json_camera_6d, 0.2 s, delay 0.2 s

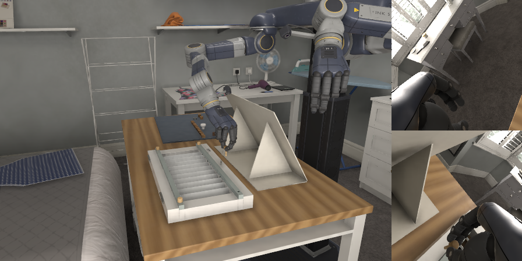R 104 52 985, 2 95 32, 61 24 -75, 6, tips 15 35 124, 23 55 125, 7 57 126, -10 42 56, -22 42 51. L 291 -60 686, 2 95 31, 29 -30 91, 21, tips 14 -29 124, 24 -65 126, 6 -65 125, -10 -40 66, -21 -39 60. Base. Camera 490, -2 -95 -31
{"right": {"position": [0.104, 0.052, 0.985], "rotation": [0.791, -0.215, 0.573, 0.612, 0.240, -0.754], "gripper": 0.006, "thumb": [0.015, 0.035, 0.124], "index": [0.023, 0.055, 0.125], "middle": [0.007, 0.057, 0.126], "ring": [-0.010, 0.042, 0.056], "little": [-0.022, 0.042, 0.051]}, "left": {"position": [0.291, -0.060, 0.686], "rotation": [-0.957, -0.071, 0.282, 0.290, -0.305, 0.907], "gripper": 0.021, "thumb": [0.014, -0.029, 0.124], "index": [0.024, -0.065, 0.126], "middle": [0.006, -0.065, 0.125], "ring": [-0.010, -0.040, 0.066], "little": [-0.021, -0.039, 0.060]}, "base": [0.000, 0.000, 0.000]}

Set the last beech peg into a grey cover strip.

{"right": {"position": [0.118, 0.092, 0.869], "rotation": [0.925, -0.137, 0.356, 0.380, 0.277, -0.882], "gripper": 0.000, "thumb": [0.016, 0.048, 0.120], "index": [0.022, 0.049, 0.123], "middle": [0.006, 0.049, 0.122], "ring": [-0.011, 0.043, 0.056], "little": [-0.021, 0.042, 0.051]}, "left": {"position": [0.291, -0.060, 0.686], "rotation": [-0.957, -0.071, 0.282, 0.290, -0.305, 0.907], "gripper": 0.022, "thumb": [0.015, -0.029, 0.124], "index": [0.024, -0.065, 0.126], "middle": [0.006, -0.065, 0.125], "ring": [-0.010, -0.040, 0.066], "little": [-0.021, -0.039, 0.060]}, "base": [0.000, 0.000, 0.000]}
